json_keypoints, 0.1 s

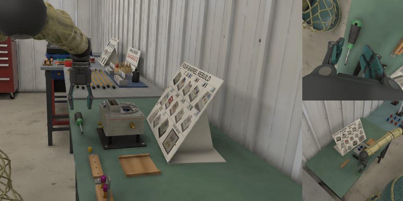R 485 174 86, 0 0 -100, 86 51 0, 55. Base. Camera 1010 -856 413, -21 94 -26, 97 24 6
{"arm": {"points": [484.6, 174.0, 205.9, 452.7, 154.2, 85.9, 517.4, 192.9, 86.0]}, "base": [0.0, 0.0, 0.000]}

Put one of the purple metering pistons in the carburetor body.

{"arm": {"points": [514.3, 126.0, 227.8, 491.7, 111.9, 107.8, 537.5, 139.2, 107.8]}}
